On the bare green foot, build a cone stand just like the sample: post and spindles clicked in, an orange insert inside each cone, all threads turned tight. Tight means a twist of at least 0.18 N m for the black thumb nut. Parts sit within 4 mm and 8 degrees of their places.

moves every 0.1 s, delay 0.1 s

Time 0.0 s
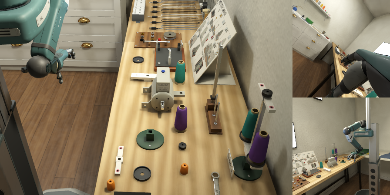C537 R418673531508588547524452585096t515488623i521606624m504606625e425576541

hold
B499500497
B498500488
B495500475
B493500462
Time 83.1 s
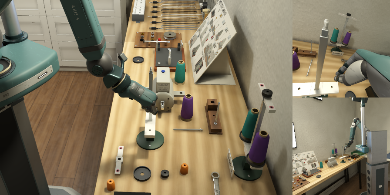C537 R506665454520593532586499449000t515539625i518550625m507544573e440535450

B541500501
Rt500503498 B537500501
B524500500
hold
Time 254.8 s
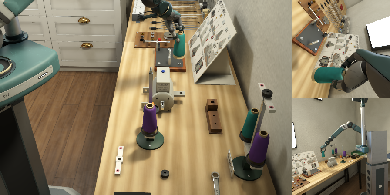C537 R533645551540590481545499590018t515524624i515570625m506544564e441548492

R487475453500506500500
R487480450500506500500
R486484449499506501500
R484488448499507501500
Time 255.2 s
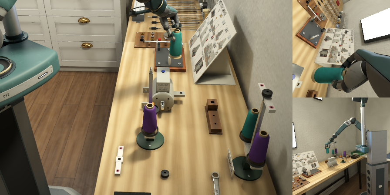C537 R527636531538590478552499585018t515524624i515570625m506544564e433536482

R482491448500507501500
R480494449500507500500
R479495449500508500500
R478497449500508501500
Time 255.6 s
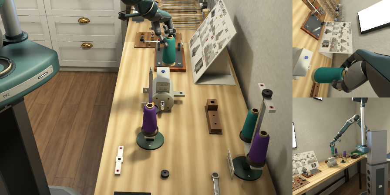C537 R519633509536590474561499579018t515524624i515570625m506544564e424527472

R477499450500508501500
R475501450500508500500
R476502452499508500500
R480505459499507501500
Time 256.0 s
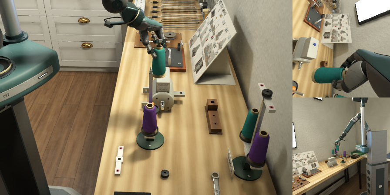C537 R509633489532590471570498572018t515524624i515570625m506544564e415522464

R485511469500506501500
R492521483
R498532494
R501541499
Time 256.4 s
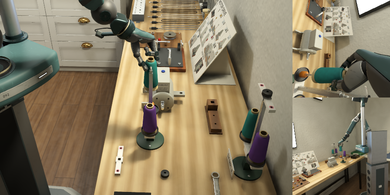C537 R504642481530590469573499568018t515524624i515570625m506544564e418523463

R501546501
R500541501
R500532501
R500517501t500516496m500501499
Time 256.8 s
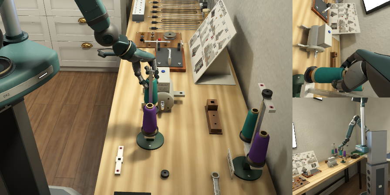C537 R505659481530590469573499568018t515524624i515570625m506544564e432531467

hold
hold
hold
R500504501
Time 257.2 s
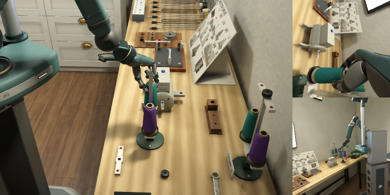C537 R505660482530590469573499568019t515524624i515570625m506545563e433532467

R500508501
R499509501
R499506500
R500503500
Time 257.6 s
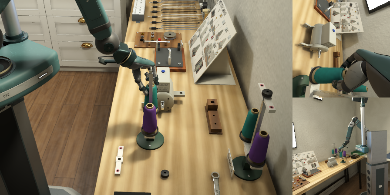C537 R505664482530590469573499568019t515524624i515570625m506545563e436534468

R500501500
hold
hold
hold
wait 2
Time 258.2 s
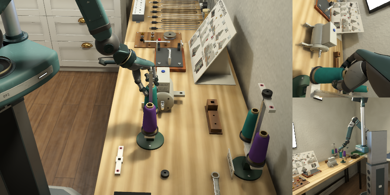C537 R505664482530590469573499568019t515524624i515570625m506545563e436534468

R500500500t500508498i501491498
Rt501500500i500499500
Rt500498500i500502500
Rt500496500i500504500
Rt500491500i500509500m500499503
Rt500491500i500509500m500499506
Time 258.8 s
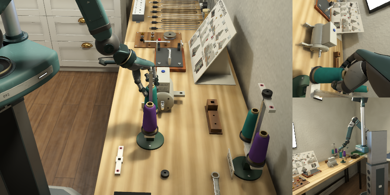C537 R505664482530590469573499568026t515519624i515575625m506545563e436534468

Rt500494500i500505500
Rm500500506
Rm500500506
hold
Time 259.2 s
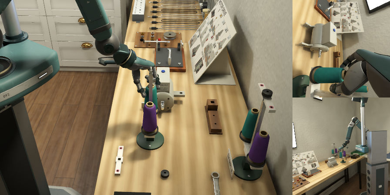C537 R505664482530590469573499568034t515513624i515580625m506544572e436534468

R498494502
R494484505500498499500
R492478508
R492477508500498500500
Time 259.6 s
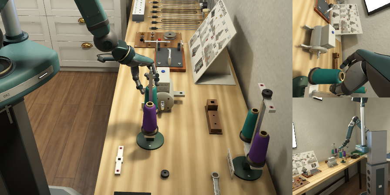C537 R502657484532590470572498570034t515513624i515580625m506544574e431530467

R494483506
hold
hold
R500500500500500500500
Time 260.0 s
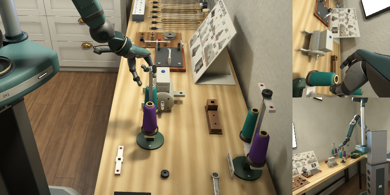C537 R501654485531590470571498570034t515513624i515580625m506544574e427528467

hold
R497495502t501511500i500489500
R492487506501499500500t501505500i500496500
R484493510502499499500i500497500
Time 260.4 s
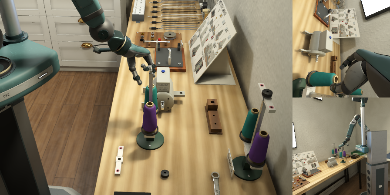C537 R500652486532590471571498571025t515519624i515574625m506544574e424526467

R475513513504499499500t500503500i500495500m500500501
R473532511506501498500i500495500
R477543504509504496500i500495500
R482545495510508494500t500501500i500499500
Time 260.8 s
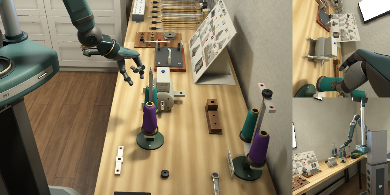C537 R490662490534591478572489569021t515521624i515570625m506544574e431531471

R488542486511510494500t500507499i501492499m500500499
R493536479511513495500t500503500i500499500m500499500
R496531475511514496500t500505499i500494499m500500499
R497526472510514496500t499499500i499503500m500500501
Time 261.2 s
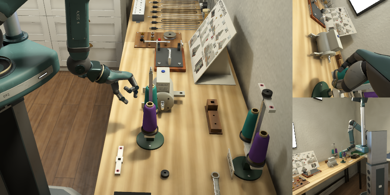C537 R486678483538592487581474552014t516526624i516566625m507543574e450548473

R498522471510514496500
R497519470510515497500t500498501
R495517470510515497500
R492514470509514498500
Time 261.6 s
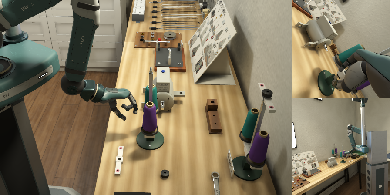C537 R485687471539592493589464529017t515524624i515569625m507544575e460562466

R489512471509514498500
R487512472510515498500
R486514473511515499500
R487516478510513498500
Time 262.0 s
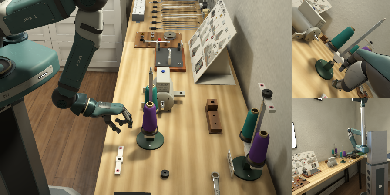C537 R480692460540592498592460503017t515524625i515569625m507544575e466573456

R490519484509511497500
R494517490506507498500
R497509495503503499500
hold
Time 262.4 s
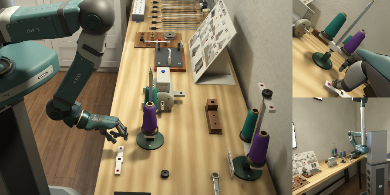C537 R477699455543590502590458489017t515524625i515569625m507544575e469584451

hold
hold
hold
R501508500
R501517500
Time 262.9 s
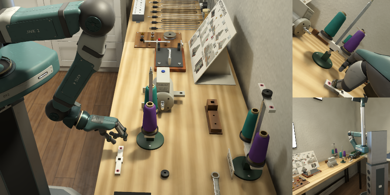C537 R477699455543590502590458489017t515524625i515569625m507544575e469585451

R502519500
R505516500
R508509500
R511503500
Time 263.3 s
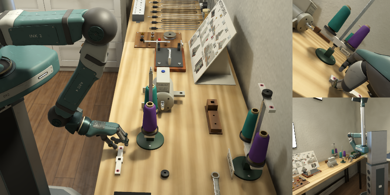C537 R479706455543590502590458490017t515524625i515569625m507544575e470592451

R513500500
R512499500
R505495501
R499491501
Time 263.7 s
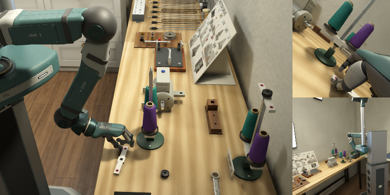C537 R484706455543590503590458490017t515524625i515569625m507544575e469589452

R496488501
R498486500500500501500t500497500i500503500
R499482496501501506500
R498480490502504512500
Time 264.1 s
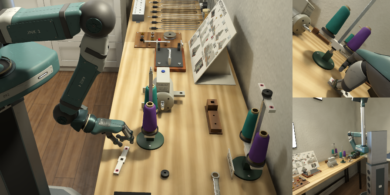C537 R483700455539592503591461489020t515523625i515571625m507544575e468580451

R496483482503507514500
R496491476503508515500i500501500
R497500477503508515500
R499507480503507515500
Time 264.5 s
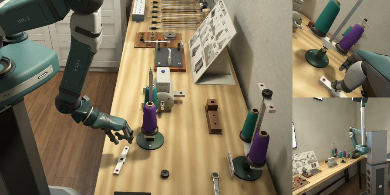C537 R481695448522597503596479479021t515522625i515572625m507544575e461563445

R500512485503505515500
R501513488503504513500
R500509493502502508500
hold
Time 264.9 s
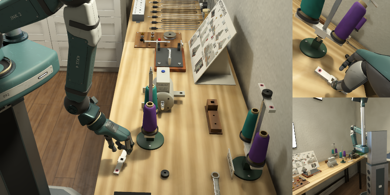C537 R480700442503600507596499472022t515522625i515572625m507544575e459561441

hold
hold
R501509500499499500500
R502518500498497500500
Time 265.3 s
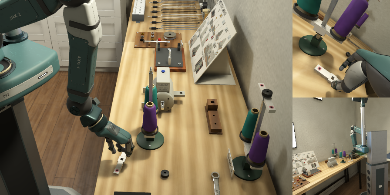C537 R480702442502600506596500473022t515522625i515572625m507544575e460562441

R502520501
R501516501
R499509500
hold
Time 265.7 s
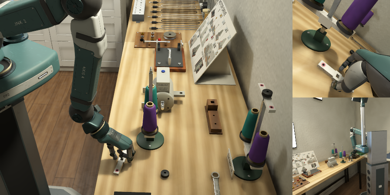C537 R480709442502600505597500475022t515522625i515572625m507544575e463569441

Rt500506500i500496500
R500501500
Ri500496500
Rt500506499i500496500
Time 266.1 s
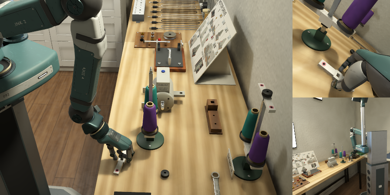C537 R480709442501600505597500475017t515525625i515569625m507544575e463569441

Rt500506499i500496500
Ri500496500
Rt500504500i500496500
Rt500499500i500499500
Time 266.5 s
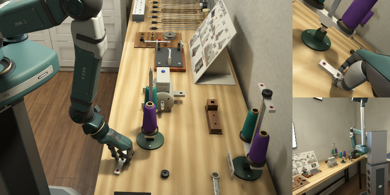C537 R481709442502600505597499475011t515529624i515566626m507544575e463569441

Rt500503499i501496499m500500498
Rt500507498i501492498m500500497
Rt500510497i501490497m500500497
R500498500m500500497
R500494500t501509498m500500497
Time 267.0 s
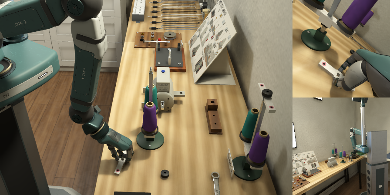C537 R480709442502600505597500475009t515530624i515564625m507544571e463569441

R500487500m500500497
R499482500m500500497
R499480500
R500481500m500500497
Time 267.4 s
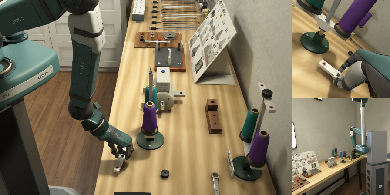C537 R480703442502600505597500475009t515530624i515564625m507544568e459562442

R500488500
Rm500500497
hold
Rm500501497
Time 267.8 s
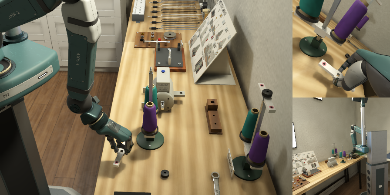C537 R480699442502600505597500475009t515530624i515564625m507544565e458559442

R500498500
R501487501
R503474502500499500500
R505462506500498500500
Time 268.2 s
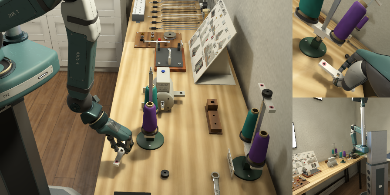C537 R481695443502600505597500475010t515530624i515564625m507545563e454553443

R508454509501498500500
R510451511501497501500
R510451511500497501500
R509451510500497500500
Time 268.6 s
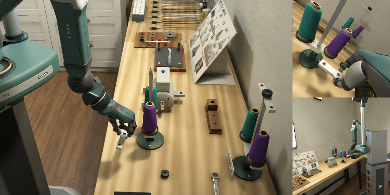C537 R484676446501600506598500478010t515530624i515564625m507545563e438535448

R507450510501498500500
R506450509501498500500
R506450509500498500500
R507451510500498500500
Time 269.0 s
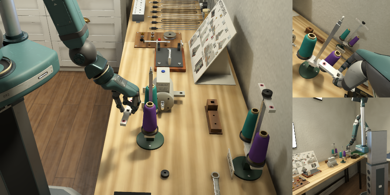C537 R487655450501600506598500482010t515530624i515564625m507545563e416522453

R509451512501497500500
R513454515501496500500
R518457519501495500500
R525467525501494500500
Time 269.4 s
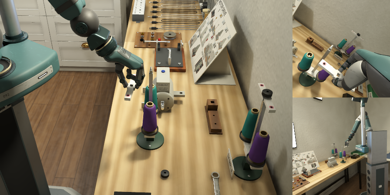C537 R492632457501600507599500487010t515530624i515564625m507545563e401518455

R530477529501493500500
R529490527501494500500
R523500522501496500500
R512503513500497500500
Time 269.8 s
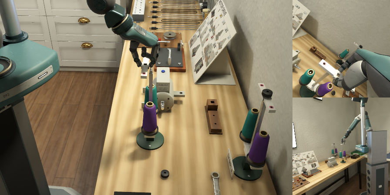C537 R503626466500600508600501495010t515530624i515564625m507545563e406519457

R504501505
R500500501
hold
R500501500
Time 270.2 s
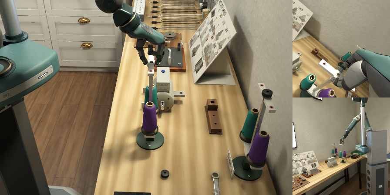C537 R505627469500600507600500497010t515530624i515564625m507545563e408519457

R500504500
R499508500
R499510500
R500510500
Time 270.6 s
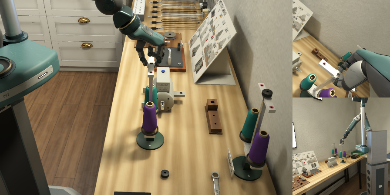C537 R505629469500600507600500497010t515530624i515564625m507545563e409520457

R500509500
R500508500
R500507500
R500506500
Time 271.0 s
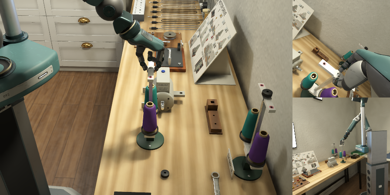C537 R505633469500600508600500497010t515530624i515564625m507545563e412521457

R500504500
hold
hold
Rt501505499i501496499
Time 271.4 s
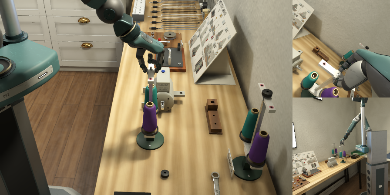C537 R505634469500600508600500497011t516529624i515565625m507545563e413521458

Rt500499500i500499500
Rt500498500i500502500
Rt500496500i500504500
Rt500496500i500505500
Rt500496500i500503500m500500501
Rt500497500i500502500m500499505
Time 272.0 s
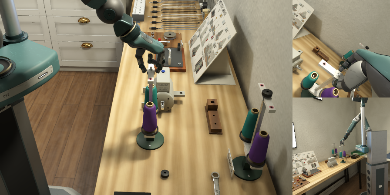C537 R505635469500600508600500497018t515525624i515569625m507545563e413521458

Rt500498500i500501500m500498507
R500496499i500502500m499498508
R500488499500501500500m499500506
R499483499m500501504
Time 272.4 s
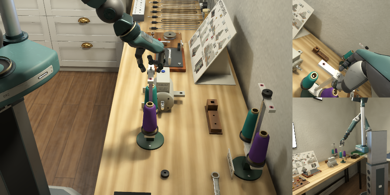C537 R505632469500600508600500496019t515523624i515571625m506543571e411520457

R499482498m500500502
R500487499t500499500m500500502
hold
R500499500
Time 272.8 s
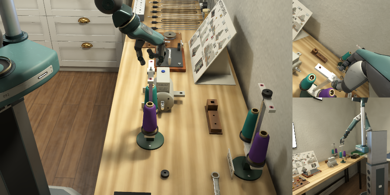C537 R505627468500600508600500496020t515523624i515572625m506543574e408519457

hold
hold
R499497487499501497500t500497500i500503500
R497496474497503494500
R496499462496503491500
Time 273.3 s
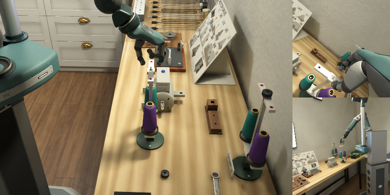C537 R505626465503600506600497495022t515521624i515573625m506543574e405519456

R496506455493504488500
R498516454491503487500
R500526458490502488500
R504536467490500490500
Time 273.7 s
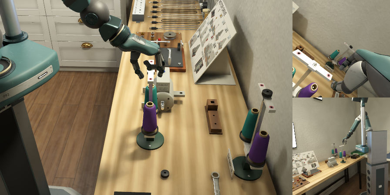C537 R504630447520598497598480492024t515520624i515575625m506543574e409520453

R507544476489497493500
R508548484489495496500
R509549488489494499500
R509549491490494502500
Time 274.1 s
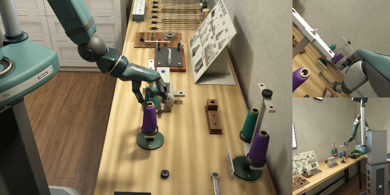C537 R508649438529594483596470500025t515520624i515575625m506543574e430529448

R509549492491494504500
R509549492491493506500
R509549493491492508500
R509549493491492508500
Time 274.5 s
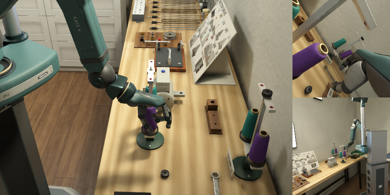C537 R512670434525593473597478514025t515520624i515575625m506543574e447544445

R509549493492492509500
R508549493492492510500
R507546493492492509500
R505539494494493506500
